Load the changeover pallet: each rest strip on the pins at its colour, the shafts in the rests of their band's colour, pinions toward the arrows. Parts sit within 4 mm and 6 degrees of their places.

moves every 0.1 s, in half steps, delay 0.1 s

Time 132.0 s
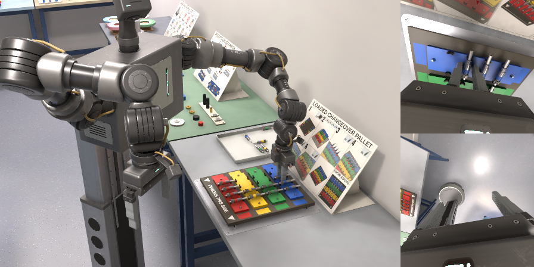C530 R470665455500600500448500415110e410584471 L578767633500600500533500405024e569666684

L500474502
L498450512500506500500
L485450556500526500500
L473468604500550500500e467462599
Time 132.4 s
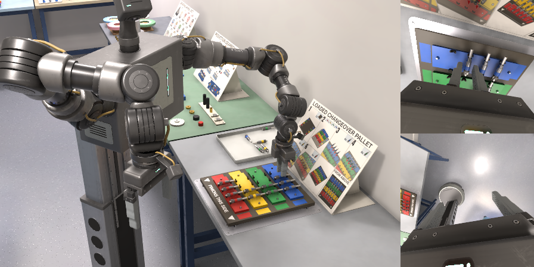C530 R470665455500600500448500415110e410584471 L578761634500600500530500405024e569664686

L466488638500564502500e449464622
L464498642498568502500e437470621
L462504642498568502500e428474614
L464506640500568500500
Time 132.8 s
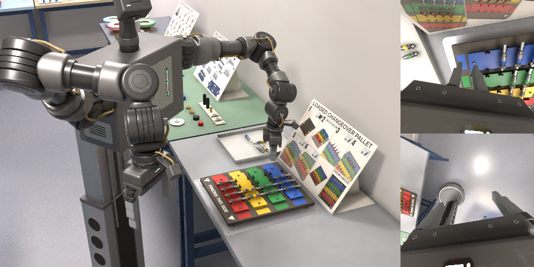C530 R470665456500600500448500415110e410584471 L571758659500600500489500401024e561657706

L464506638500568500500
L464508638500568500500
L464510640500568500500
L464512642500568500500
